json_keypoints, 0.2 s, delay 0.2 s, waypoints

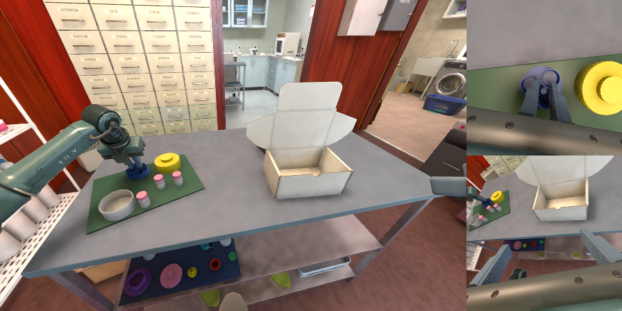R 282 -298 261, 68 41 -60, 41 -90 -15, 110. L 586 341 48, 34 7 -94, 20 -98 -1, 17. Base. Head 0 34. Camera 118 0 407, 83 0 -57, 0 -100 0
{"right": {"points": [199.9, -347.1, 332.9, 255.2, -239.1, 270.5, 308.6, -356.0, 250.9]}, "left": {"points": [546.0, 332.3, 160.5, 590.1, 322.9, 47.8, 582.8, 359.2, 48.0]}, "base": [0.0, 0.0, 0.000], "head": [0.000, 0.600]}

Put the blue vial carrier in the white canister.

{"left": {"points": [545.6, 333.0, 160.7, 589.1, 326.8, 48.0, 583.7, 355.3, 48.1]}, "base": [0.1, 0.7, -0.001], "head": [-0.005, 0.602]}
